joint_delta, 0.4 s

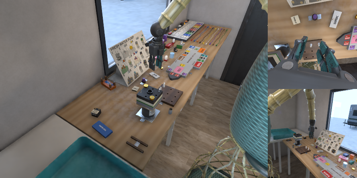R joints 134 15 23 111 -46 -38 65, 686 -132 189, -1 0 -100, -32 -95 0, 42. Torso joints 711. Base. Camera 194 676 744, 50 -60 -63, -77 -64 0

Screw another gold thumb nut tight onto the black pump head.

R461605479450421462299500 B500500500
